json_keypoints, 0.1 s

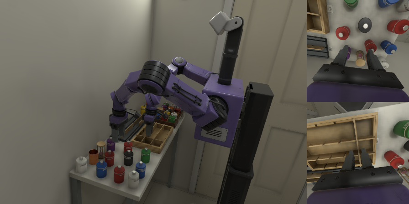R 397 18 73, 0 0 -100, -8 100 0, 24. L 487 219 123, 0 0 -100, 0 100 0, 57. Base. Camera 38 1038 677, 31 -88 -36, -93 -36 9
{"right": {"points": [397.0, 18.1, 192.6, 399.0, -3.6, 72.6, 395.5, 40.0, 72.6]}, "left": {"points": [487.5, 219.4, 243.3, 487.4, 257.8, 123.3, 487.4, 180.8, 123.3]}, "base": [0.0, 0.0, 0.000]}

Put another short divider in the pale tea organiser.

{"right": {"points": [432.9, 8.8, 223.8, 442.0, -11.0, 103.7, 424.4, 29.1, 103.8]}, "left": {"points": [487.6, 219.1, 243.4, 487.6, 257.6, 123.4, 487.7, 180.6, 123.4]}}
